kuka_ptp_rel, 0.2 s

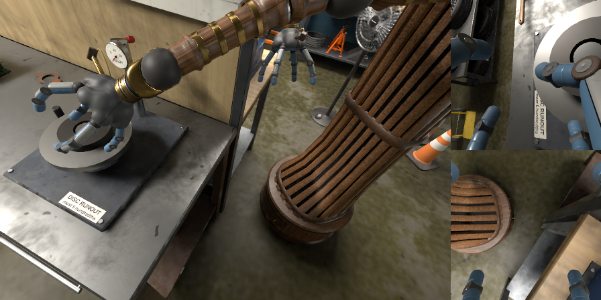R joints 91 71 -121 145 64 -61 114, 379 -178 1074, 10 49 -86, 57 -74 -35, 195, tips 0 -110 179, 109 0 179, 0 109 179, -109 0 179. L joints -30 84 119 37 -57 -20 29, 1105 -24 1148, 81 -21 -55, -25 -97 1, 77, tips 0 30 179, 67 0 179, 0 -67 179, -110 0 179. Torso joints 538. Camera 917 460 1559, -28 -57 -77, -94 34 9

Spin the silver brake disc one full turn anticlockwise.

R: PTP_REL {A1 -0.09, A2 -0.04, A3 0.04, A4 -0.01, A5 -0.03, A6 -0.06, A7 0.09}
L: PTP_REL {A1 0.11, A2 -0.01, A3 -0.02, A4 -0.16, A5 -0.22, A6 -0.01, A7 0.23}
L: GRIP(77.5)
